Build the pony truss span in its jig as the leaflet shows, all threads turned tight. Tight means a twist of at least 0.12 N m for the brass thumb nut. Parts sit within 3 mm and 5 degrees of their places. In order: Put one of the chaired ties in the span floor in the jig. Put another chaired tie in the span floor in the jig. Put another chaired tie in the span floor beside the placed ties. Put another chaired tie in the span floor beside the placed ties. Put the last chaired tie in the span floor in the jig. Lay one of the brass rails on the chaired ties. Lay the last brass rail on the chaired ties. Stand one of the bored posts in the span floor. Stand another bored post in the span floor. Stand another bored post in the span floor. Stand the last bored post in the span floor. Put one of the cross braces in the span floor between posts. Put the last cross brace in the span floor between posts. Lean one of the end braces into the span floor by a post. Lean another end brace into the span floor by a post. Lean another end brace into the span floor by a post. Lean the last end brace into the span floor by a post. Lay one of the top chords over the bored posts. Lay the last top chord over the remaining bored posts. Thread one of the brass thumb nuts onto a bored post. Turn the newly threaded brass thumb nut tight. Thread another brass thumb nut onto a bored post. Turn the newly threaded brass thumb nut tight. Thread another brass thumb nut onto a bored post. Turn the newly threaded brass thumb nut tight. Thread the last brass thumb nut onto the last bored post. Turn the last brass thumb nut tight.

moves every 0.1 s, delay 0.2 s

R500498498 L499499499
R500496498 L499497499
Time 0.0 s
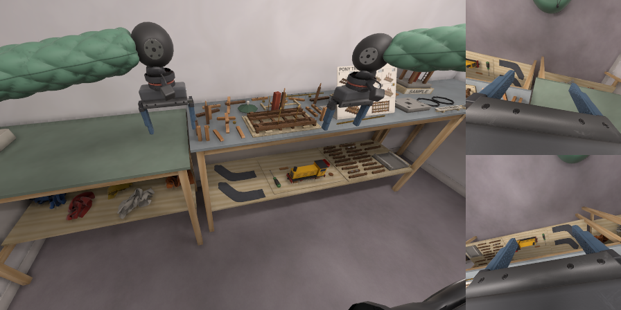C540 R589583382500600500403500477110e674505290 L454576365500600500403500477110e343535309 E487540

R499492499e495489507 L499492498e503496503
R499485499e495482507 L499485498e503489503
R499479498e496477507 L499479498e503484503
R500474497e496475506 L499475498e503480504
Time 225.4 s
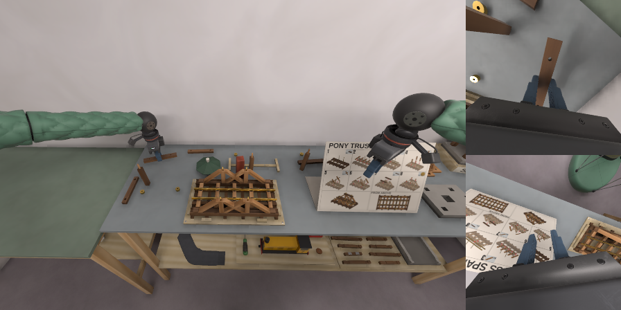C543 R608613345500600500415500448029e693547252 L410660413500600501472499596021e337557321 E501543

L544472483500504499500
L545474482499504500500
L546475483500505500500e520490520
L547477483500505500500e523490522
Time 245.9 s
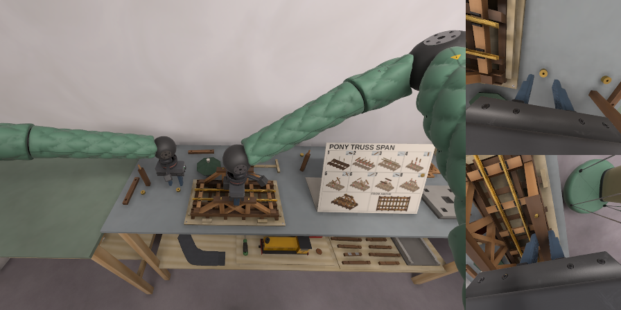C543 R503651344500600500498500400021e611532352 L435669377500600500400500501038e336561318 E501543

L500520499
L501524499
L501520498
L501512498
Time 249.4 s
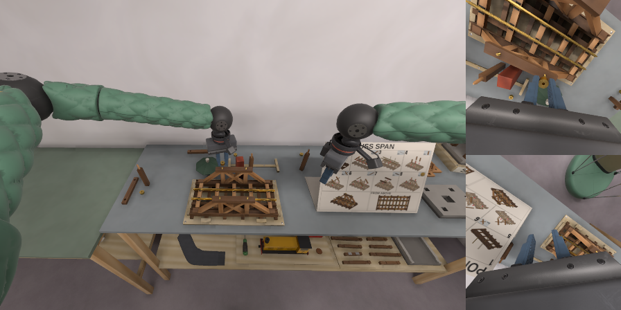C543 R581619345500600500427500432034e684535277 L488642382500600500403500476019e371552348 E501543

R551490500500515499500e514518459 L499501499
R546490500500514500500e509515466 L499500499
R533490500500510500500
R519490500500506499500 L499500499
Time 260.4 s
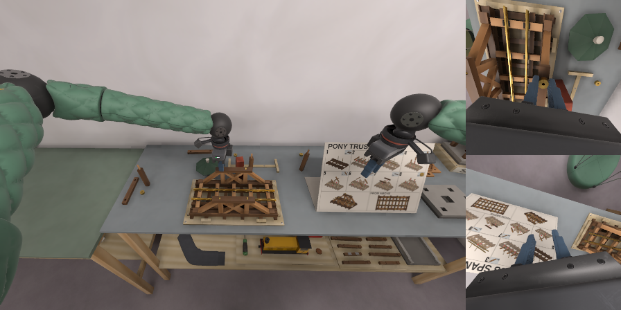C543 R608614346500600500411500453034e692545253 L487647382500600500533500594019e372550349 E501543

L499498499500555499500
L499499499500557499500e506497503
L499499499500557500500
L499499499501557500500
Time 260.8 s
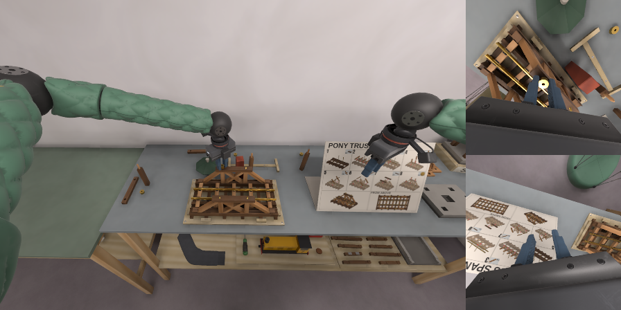C543 R608613346500600500411500453034e692545253 L487647382500600500591500540019e372548349 E501543

L499498499500556500500e503501502
L499498499500555500500
L499499499500557499500e504499502
L499498499500557499500
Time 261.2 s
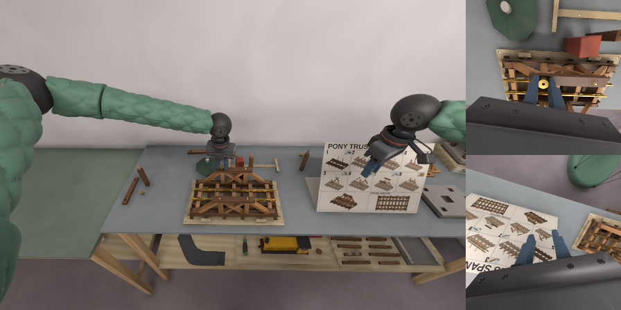C543 R608613346500600500411500453034e692545253 L487647382500600500592500461019e373547350 E501543

L499498499500554500510e505500503
L499498499500533500507
hold
hold
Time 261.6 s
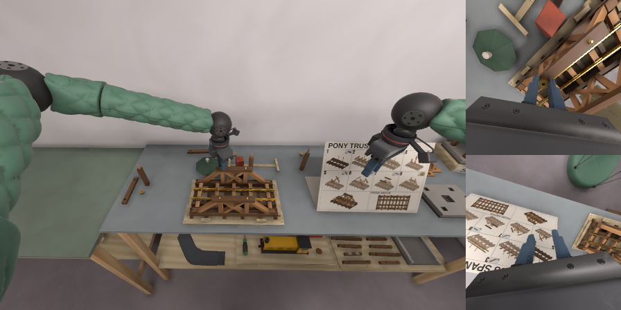C543 R608613346500600500411500453034e692545252 L487647382500600500545500411025e373546350 E501543

hold
hold
L498499499500478500500
L498499499500455500500e503505502
L499499499500445500500
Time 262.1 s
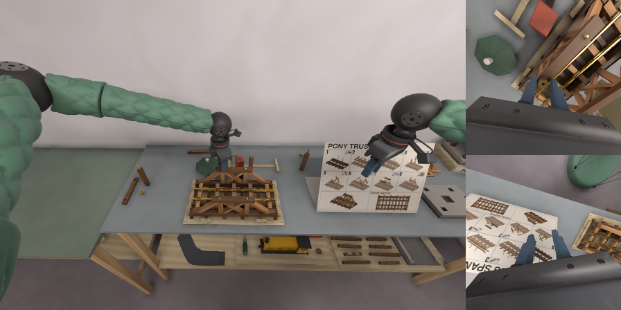C543 R608613346500600500411500453034e692545253 L487647382500600499555500416026e373546350 E501543

L500498499500443500500e503504502
L499499498500443500500
L499498499501444500500e503503502
L499499499500444500500
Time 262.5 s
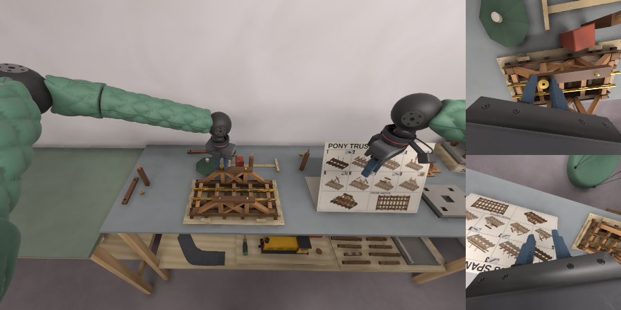C543 R608613346500600500411500453034e692545252 L487646382500600500598499482026e372547349 E501543

L499499499500445500500e505504503
L499500499500445500500
L499498499500444500500
L499499499500443500500e503508502
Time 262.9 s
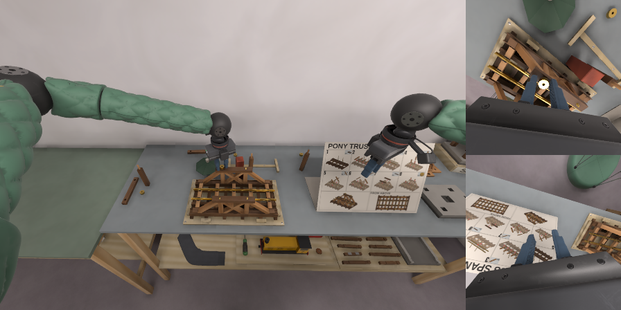C543 R608613346500600500411500453034e692545253 L487647382500600500581500558026e372548349 E501543

L499499499500444500500e505503503
L499498499500444500500
L499498498500444500500e503505502
L499500498499444500500
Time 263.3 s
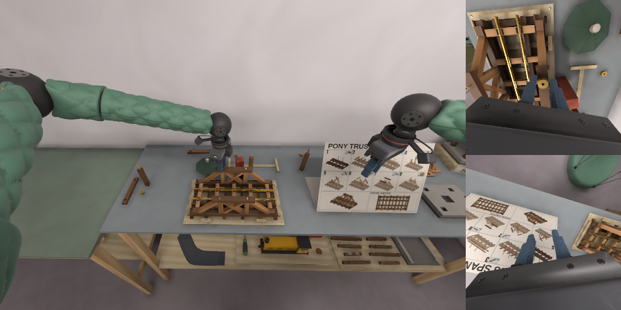C543 R608614346500600500411500453034e692545252 L487647382500600500511500599026e371550349 E501543

L499498499500444500500e503506502
L499499499500444500500
L499499499500444500500e503505502
L499499499500443500500
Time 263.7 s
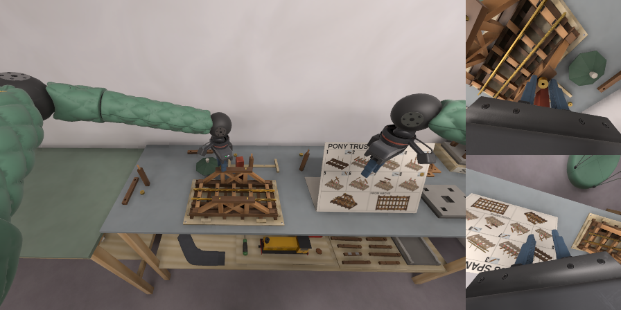C543 R608614346500600500411500453034e692545253 L487647382500600500436500577026e371552349 E501543

L499498499500445500500
L499499498500443500500e502508501
L499499499500444500500
L499498499500444500500e503505502
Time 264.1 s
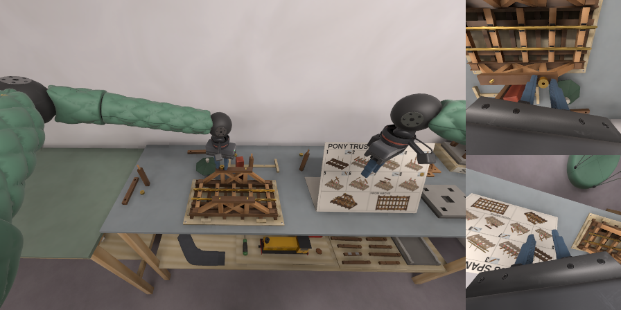C543 R608613346500600500411500453034e692545253 L487647382500600500400500505026e370554349 E501543

L499499499500444500500
L499499499500444500500e504507502
L499499499500444500500
L499498499500444500500e501506501
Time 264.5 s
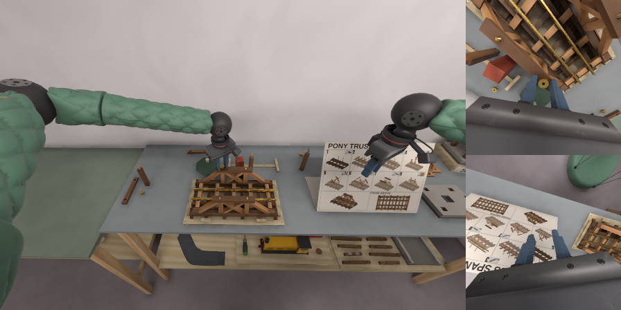C543 R608614346500600500411500453034e692545253 L487647382500600499429499430026e370556348 E501543

L498500498500447500500
L499499499500466500500
L499498499501488500500
hold
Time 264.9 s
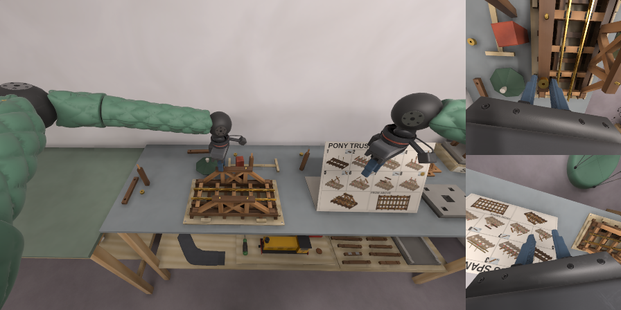C543 R608613346500600500411500453034e692545252 L487646382500600499489499401026e369557348 E501543

L499498499500500500474
L499499499
hold
hold
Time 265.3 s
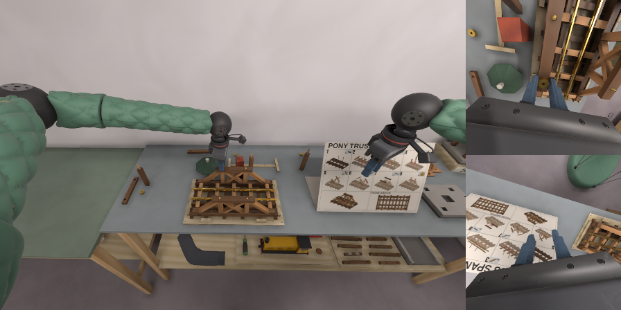C543 R608613346500600500411500453034e692545253 L487646382500600500491500400018e369557348 E501543

L499500499500504499500
L499499499500523499500e506500503
L499499499500544500500
L499499499501553500500e507495504
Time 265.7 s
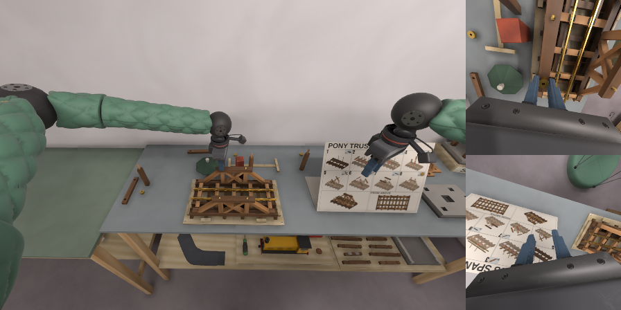C543 R608613346500600500411500453034e692545253 L487646382501600499478499403018e369557348 E501543

L499499499501556500500
L499499499500556500500e507497504
L499499499500556500500
L499499499500556500500e506498503
